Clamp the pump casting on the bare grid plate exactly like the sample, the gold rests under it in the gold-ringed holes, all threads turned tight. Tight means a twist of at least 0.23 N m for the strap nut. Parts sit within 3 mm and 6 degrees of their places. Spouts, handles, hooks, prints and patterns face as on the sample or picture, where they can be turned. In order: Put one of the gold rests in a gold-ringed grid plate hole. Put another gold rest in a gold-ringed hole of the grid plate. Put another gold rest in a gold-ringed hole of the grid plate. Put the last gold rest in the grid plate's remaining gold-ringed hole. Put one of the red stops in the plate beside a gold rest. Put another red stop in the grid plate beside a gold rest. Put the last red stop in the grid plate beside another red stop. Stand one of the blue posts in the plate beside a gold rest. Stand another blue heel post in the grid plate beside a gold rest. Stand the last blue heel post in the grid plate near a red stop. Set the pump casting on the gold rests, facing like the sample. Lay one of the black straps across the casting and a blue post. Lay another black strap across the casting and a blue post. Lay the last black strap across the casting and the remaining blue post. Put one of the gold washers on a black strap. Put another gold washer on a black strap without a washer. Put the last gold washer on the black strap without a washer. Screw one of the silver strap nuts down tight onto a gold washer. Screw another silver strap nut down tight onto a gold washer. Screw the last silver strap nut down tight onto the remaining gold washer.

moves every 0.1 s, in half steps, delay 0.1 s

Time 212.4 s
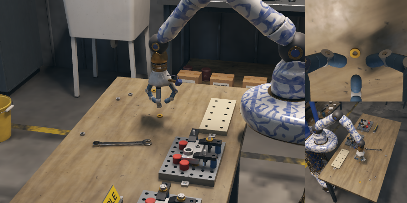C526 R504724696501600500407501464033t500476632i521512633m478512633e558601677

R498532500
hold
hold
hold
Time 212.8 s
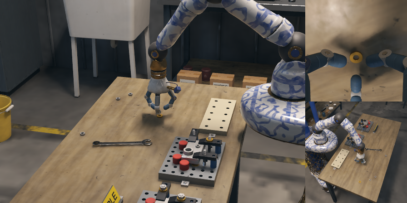C526 R504730696500600500406500465033t500476632i521512633m478512633e554606679

R500500500
hold
R500506500
R498516500
R498524500
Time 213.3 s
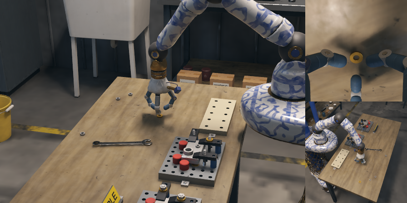C526 R504731696500600500406500465033t500476632i521512633m478512633e554607679

R500528500
R502522500
R502516500
R500508500
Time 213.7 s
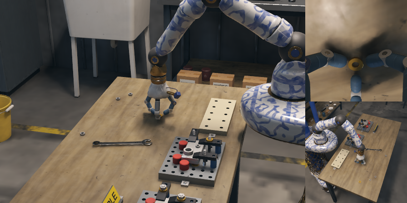C526 R503736696500600500406500465033t500476632i521512633m478512633e552610680

hold
Rt500503500i498499500m503499500
Rt500505500i496498500m504498500
Rm504498500
